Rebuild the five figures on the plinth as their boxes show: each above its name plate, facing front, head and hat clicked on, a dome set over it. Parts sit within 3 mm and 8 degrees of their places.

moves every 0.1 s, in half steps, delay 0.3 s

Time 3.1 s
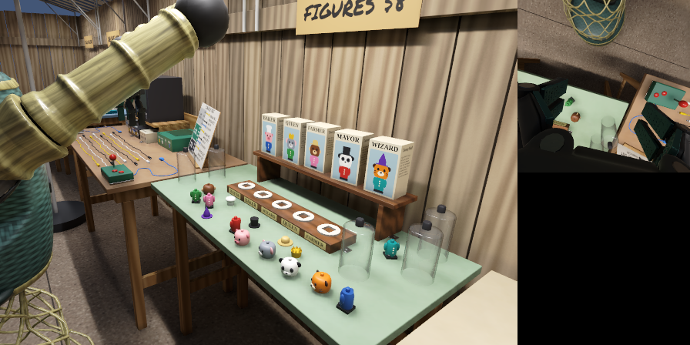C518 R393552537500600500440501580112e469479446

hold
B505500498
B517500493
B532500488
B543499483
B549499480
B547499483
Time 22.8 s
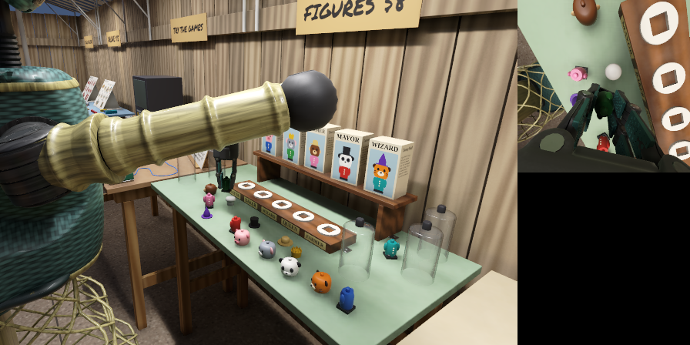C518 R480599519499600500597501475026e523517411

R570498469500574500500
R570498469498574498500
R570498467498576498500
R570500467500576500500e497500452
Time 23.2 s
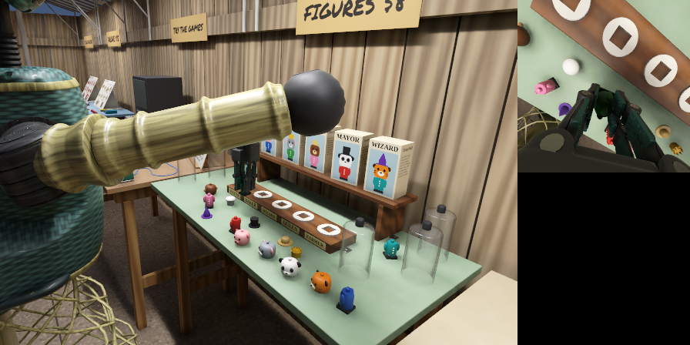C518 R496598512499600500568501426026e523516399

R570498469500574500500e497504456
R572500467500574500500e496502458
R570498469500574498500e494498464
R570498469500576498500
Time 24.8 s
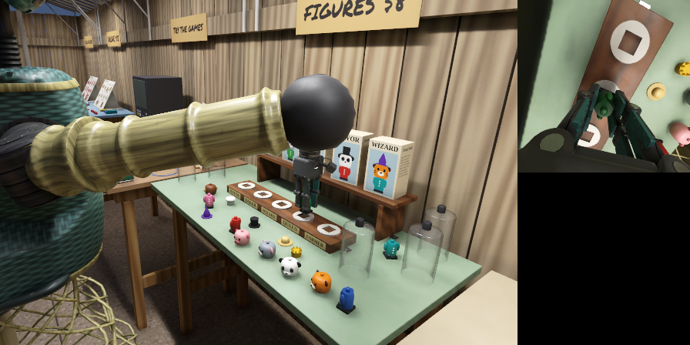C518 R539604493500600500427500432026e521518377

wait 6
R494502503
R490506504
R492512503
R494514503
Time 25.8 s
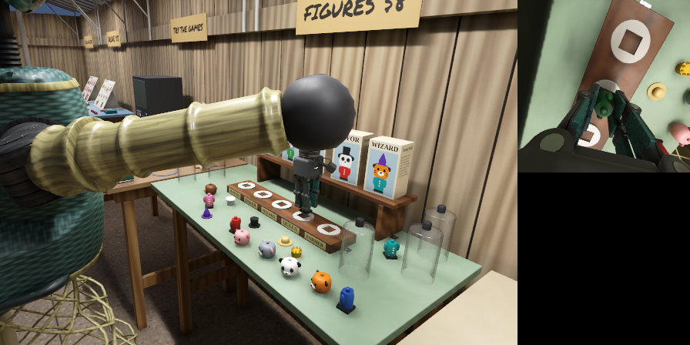C518 R538604493500600500427500432026e521518377

R496516503
R498514500
R500510500
R498510500
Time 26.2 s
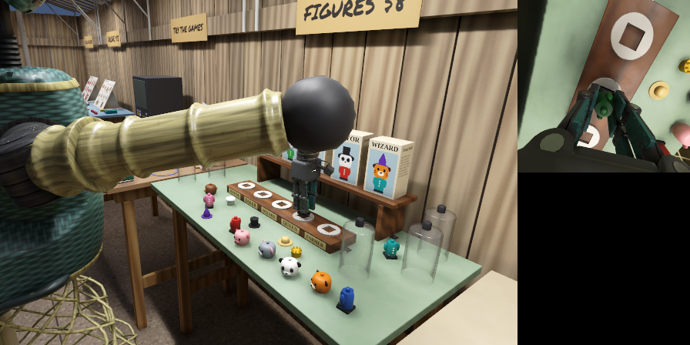C518 R537607494500600500427500432026e522519378

hold
hold
R500502500500500500540
R500502500500500500540
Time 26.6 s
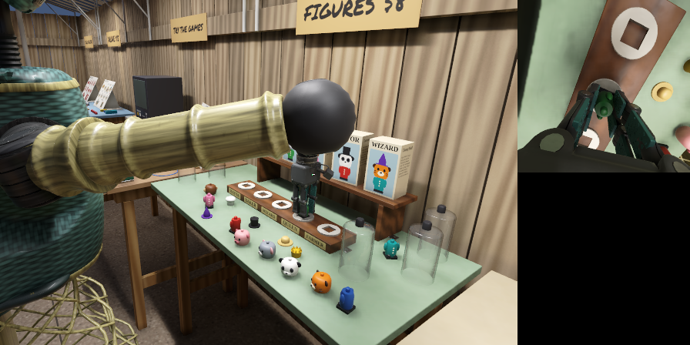C518 R537609494500600500427500432026e522519378

R500502500500500500540
R500498500500500500532
hold
R498498502
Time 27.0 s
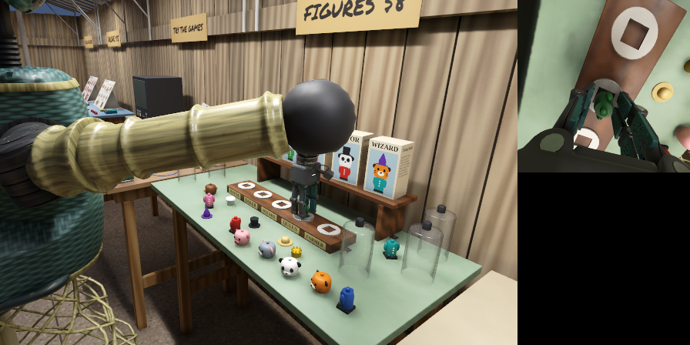C518 R537609494500600500427500432071e522520378

R498498502
R500486500
R497470496
R487452484500494500500
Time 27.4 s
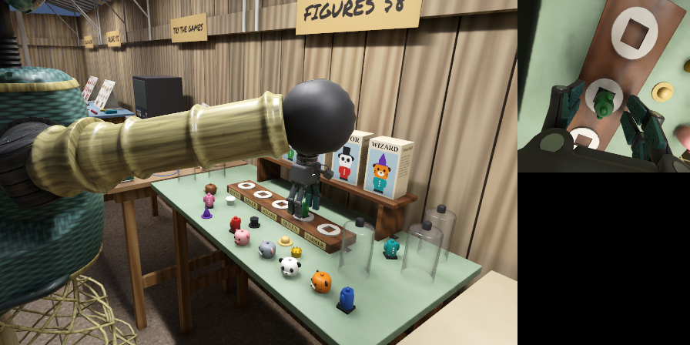C518 R537609494500600500427500432072e522520379

R474444466500488500500
R460456439500480500500e481494428
R445478419500474500500
R442500412500472502500
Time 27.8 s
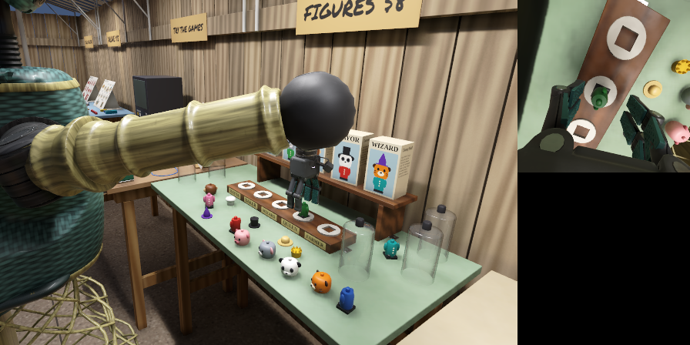C518 R534600490500600501430501429072e520516373

R442516412498472502500
R442522412498472500500
R440524412498472500500e466536412
R445524417498474502500
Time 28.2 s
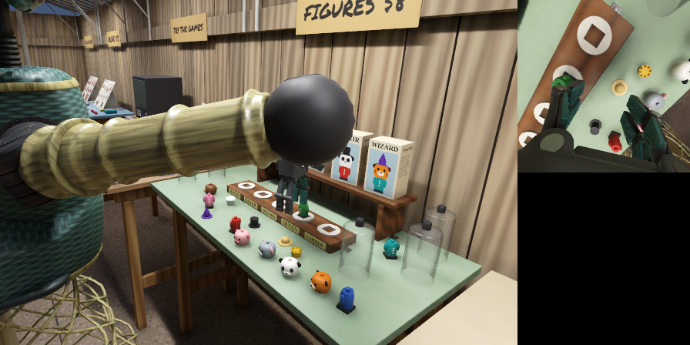C518 R521599469500600501449501414072e514518353

R452526426498476502500
R466524449498482502500
R480520473498490500500
R490514489
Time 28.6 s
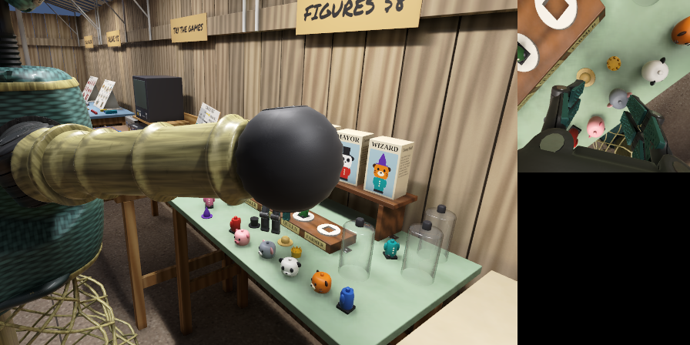C518 R510604451500600501466501406072e506525334

hold
hold
hold
hold
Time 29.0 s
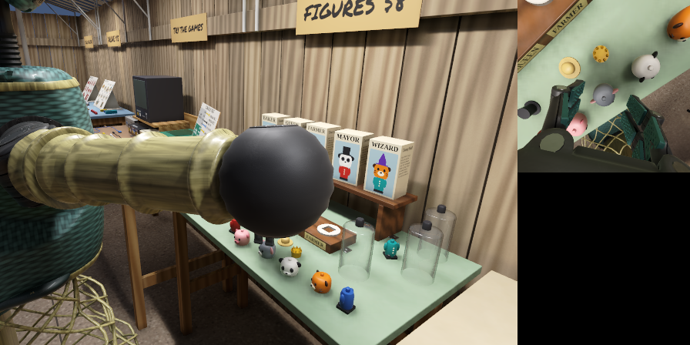C518 R508607449500600500468500405072e504527331

R498512500
R494528501
R496540501
R498544500
R498538500
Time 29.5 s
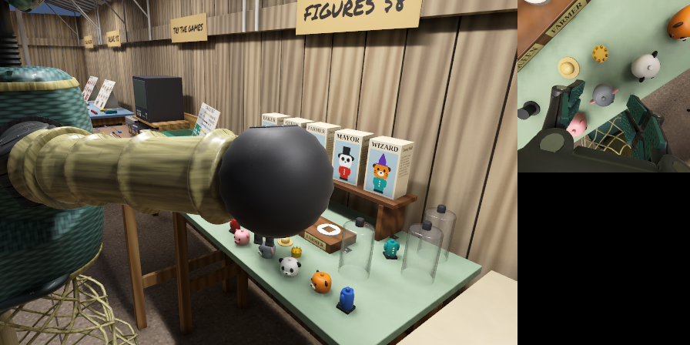C518 R507610449500600500468500405072e504528331

R498526500
R500512500
hold
hold
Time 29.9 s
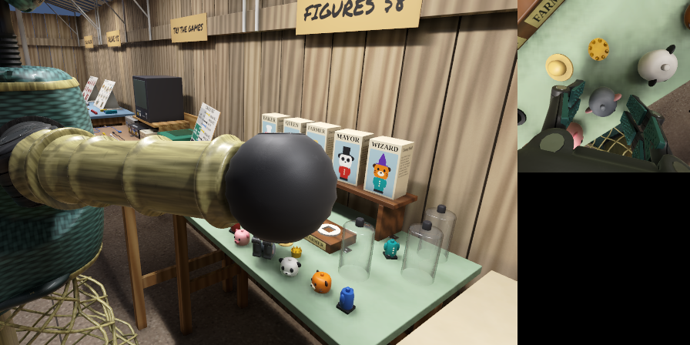C518 R507617449500600500468500405072e506530332

hold
R498498502500500500460
hold
R498500500
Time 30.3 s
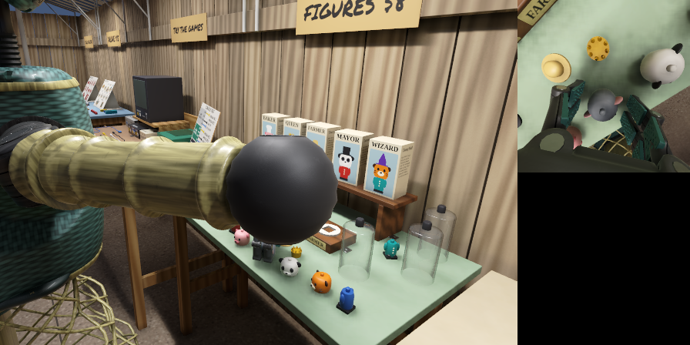C518 R507618449500600500468500405072e506530332

hold
hold
hold
R500494500
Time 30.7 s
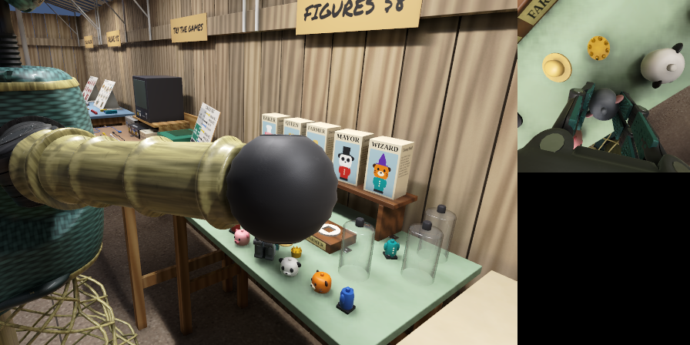C518 R507618449500600500468500405042e506530332

R500482500
R505464509500498500500
R516444524
R527434544500496500500e515472534
R537438559500492500500e524470553
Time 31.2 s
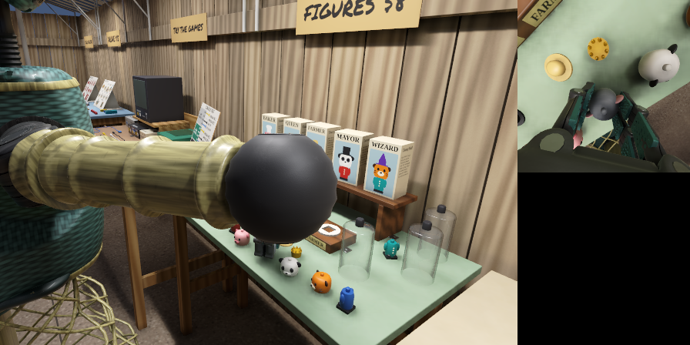C518 R508613450500600500469500405042e505529332

R547446570500490500500e530470566
R550454575500492500500
R550460577500492500500
R552458577502490498500
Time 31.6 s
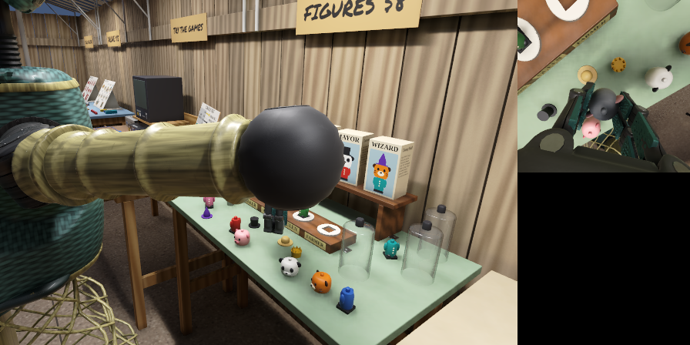C518 R516601461499600500474500403042e510522343

R552458577502490498500
R550460575500490500500
R547478570500492500500
R542506560502492498500e517504560
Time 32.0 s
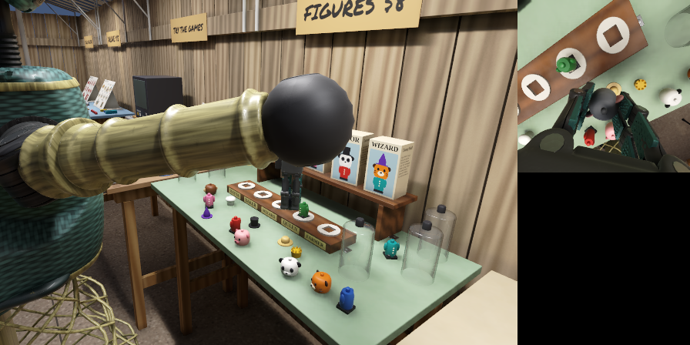C518 R529591480499600500482500402042e516515360

R531524546502494498500e515514546
R518530526e510514527
R506520511
R500508502
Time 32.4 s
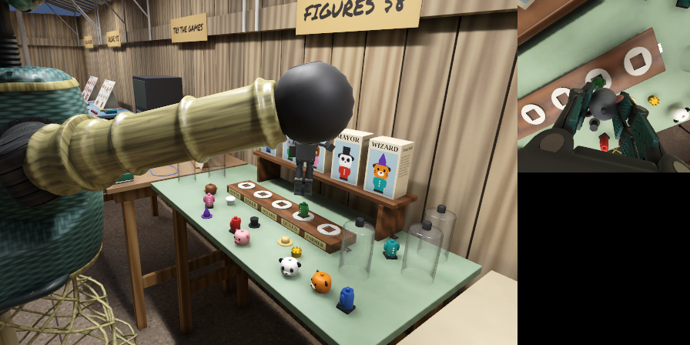C518 R537592492499600500487500401042e520514374

hold
hold
hold
hold
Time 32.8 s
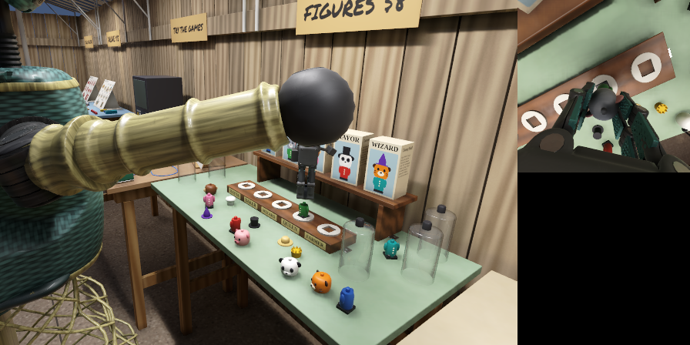C518 R537594493499600500487500401042e520515376

R496512501500504500500
R494522501500508500500
R496520501500506500500
R498514502
R498518500
R500524500
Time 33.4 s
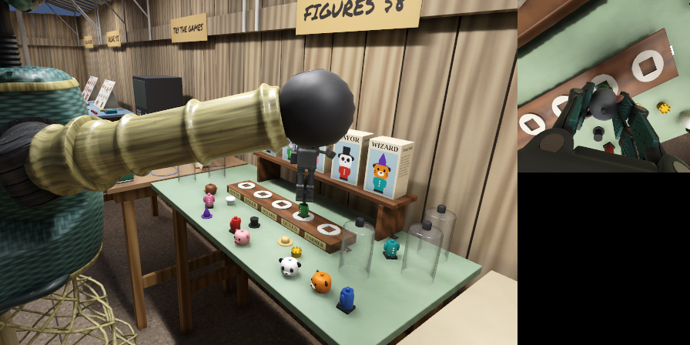C518 R537598493499600500483500401042e521517376

R500524500
hold
R500504500
R500496500
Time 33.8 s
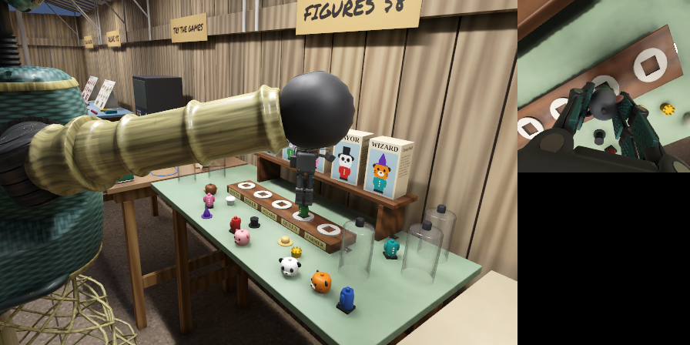C518 R537600493499600500483500402042e521517377

R500494500
R498494500
hold
hold
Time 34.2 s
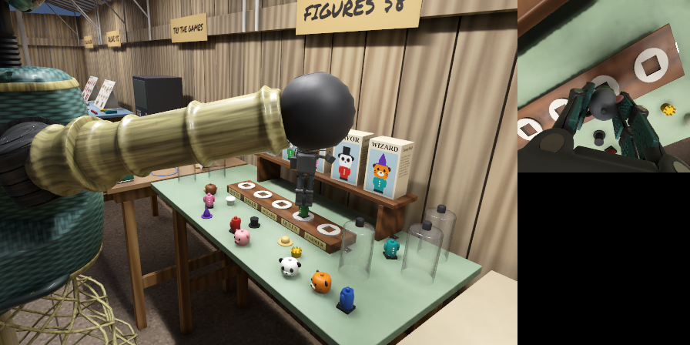C518 R537600493499600500483500401042e521517377

hold
R500502500
R500506500
R498506500
hold
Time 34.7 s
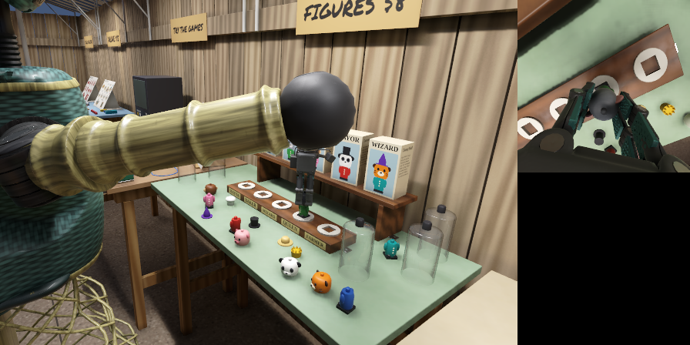C518 R537599493499600500483500401042e521517377

hold
hold
hold
R500504500500500500528
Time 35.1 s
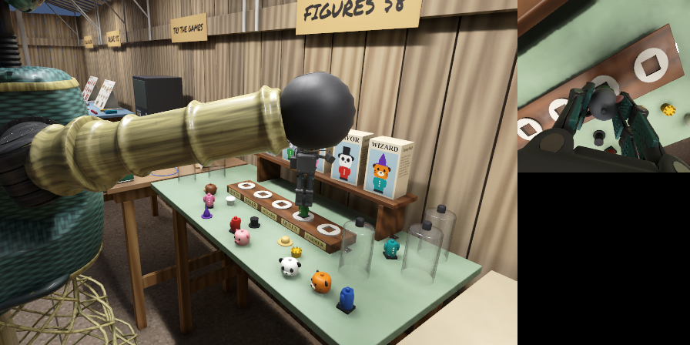C518 R537600493500600500483500401042e521517377

hold
hold
hold
R498490502
R498478502
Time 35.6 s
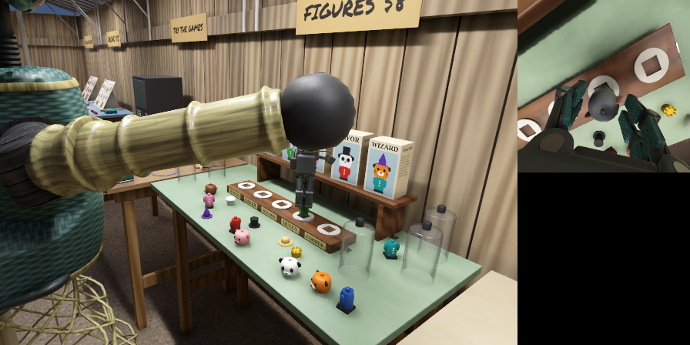C518 R537600493499600500483500401070e521517377

R500460490500498500500
R502442471500492500500e489488467
R504442445500482500500
R509462416500472500500
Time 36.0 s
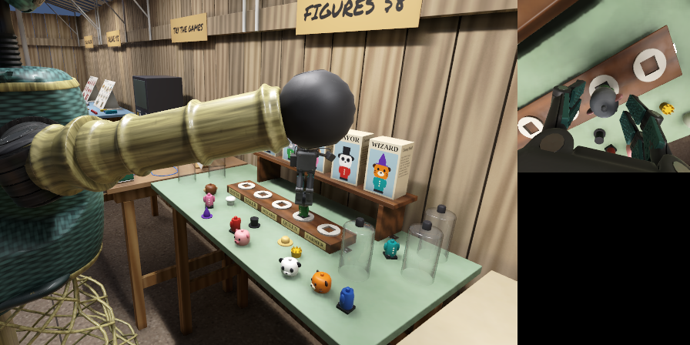C518 R537594492500600500484500401070e520515375

R513480399500466500500
R513488391498464500500
R513490391498466500500e465528404
R513488391498464500500
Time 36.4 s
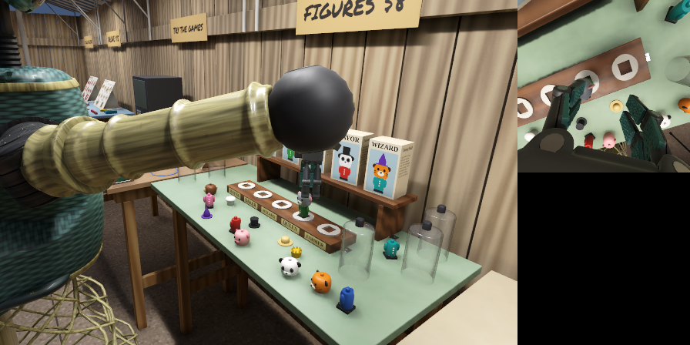C518 R539586473500600501506501400070e515516358

R511490391498464500500
R511494391498466500500
R511500391498464500500
R513500391498464500500
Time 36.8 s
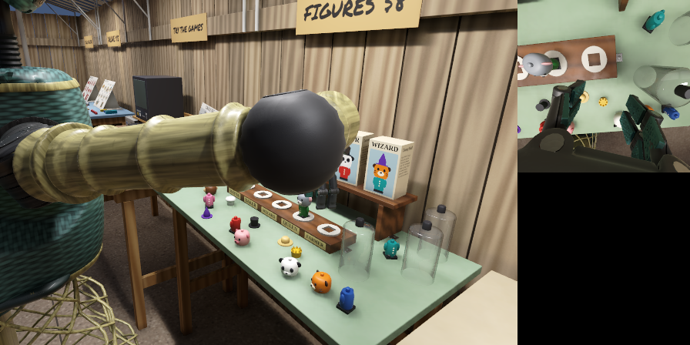C518 R542584448500600501533501406070e506522336

R514504393498464500500
R512512395498466500500
R511532403498468500500
R511556413498472500500
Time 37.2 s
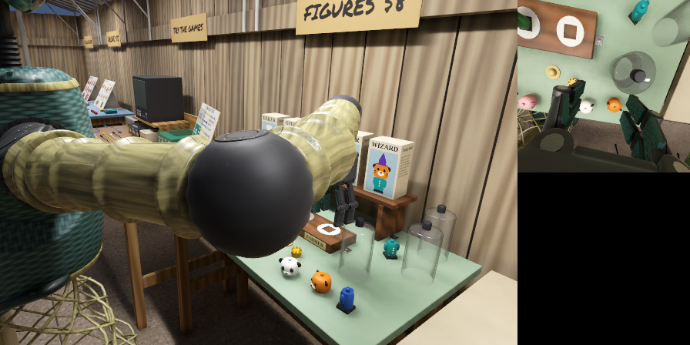C518 R545584427500600501555501416070e495530318

R508570424498476500500
R508570432498478500500
R506554446498482498500
R503534465500488498500
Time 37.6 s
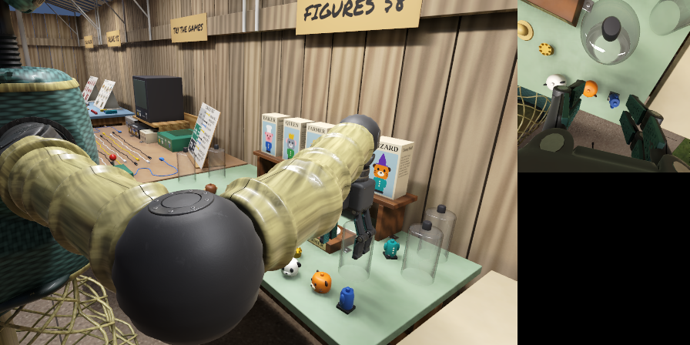C518 R548598405499600500573501432070e484539306

R499518482
hold
hold
hold
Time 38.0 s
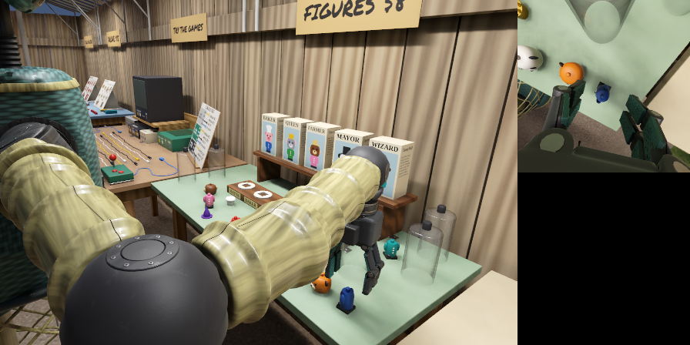C518 R549604398499600500578501438070e479544301

hold
R500500500
hold
hold
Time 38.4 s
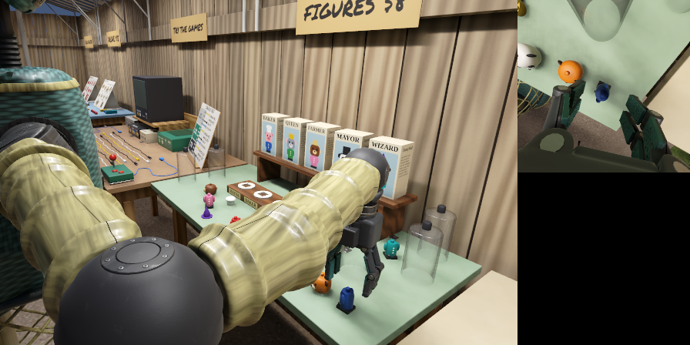C518 R549604398500600500578500438070e479544301

hold
R497512505500498500480
R495526505
R496538503
R498544502
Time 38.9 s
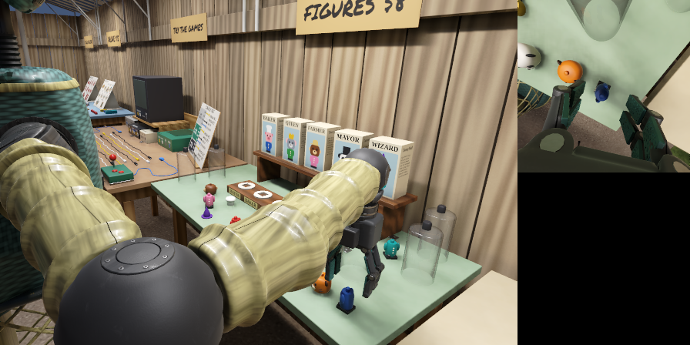C518 R549605398500600500578500438070e479544301

R498536502
R498524500
R498512500
hold
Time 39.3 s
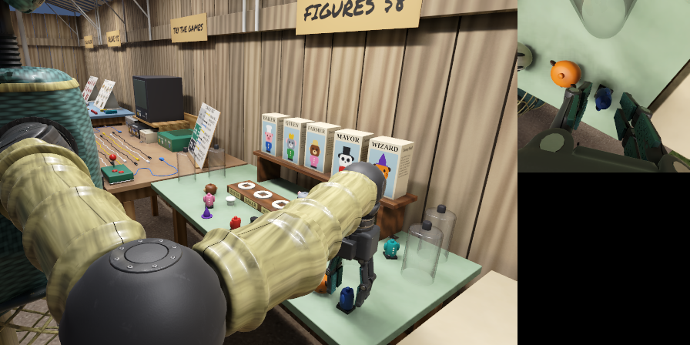C518 R548614399499600500579500438050e480545301

hold
hold
R500498500500500500467
hold
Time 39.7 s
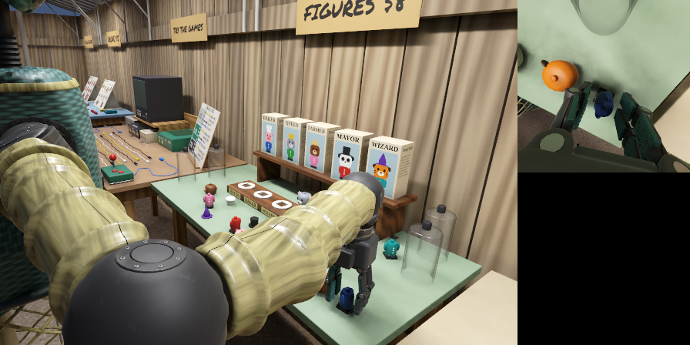C518 R548616399499600500579500438050e480545301

hold
hold
hold
hold
R498492502
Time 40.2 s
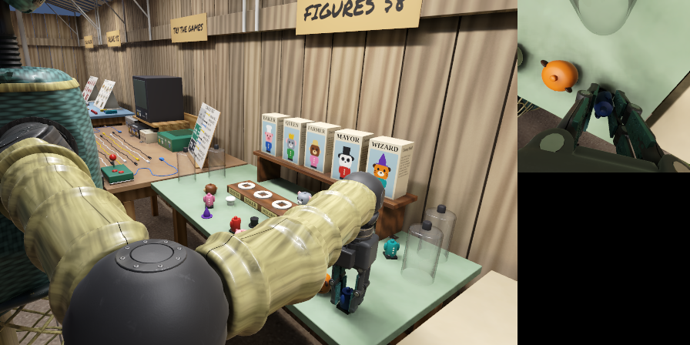C518 R548616399499600500579501438025e480545301

R498480502
R495460507
R486438516500496500500
R471432537500486500500
R457444561498478500500
